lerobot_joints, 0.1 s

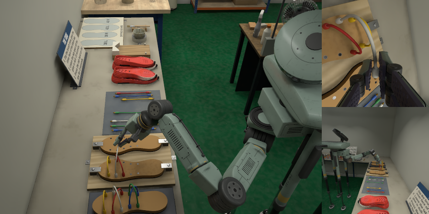R joints -56 94 65 114 -75 -85 54, 796 -23 160, 63 -11 -77, 72 -32 62, 11. Torso joints 607. Base. Camera 736 752 1027, -9 -74 -66, -99 10 3
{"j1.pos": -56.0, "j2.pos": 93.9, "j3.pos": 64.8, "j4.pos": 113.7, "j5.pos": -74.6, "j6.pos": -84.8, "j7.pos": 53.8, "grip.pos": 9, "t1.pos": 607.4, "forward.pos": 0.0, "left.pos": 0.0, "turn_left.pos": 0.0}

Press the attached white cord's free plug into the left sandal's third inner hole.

{"j1.pos": -61.2, "j2.pos": 92.6, "j3.pos": 67.5, "j4.pos": 121.2, "j5.pos": -69.0, "j6.pos": -77.3, "j7.pos": 71.6, "grip.pos": 0, "t1.pos": 607.6, "forward.pos": 0.0, "left.pos": -0.1, "turn_left.pos": 0.0}
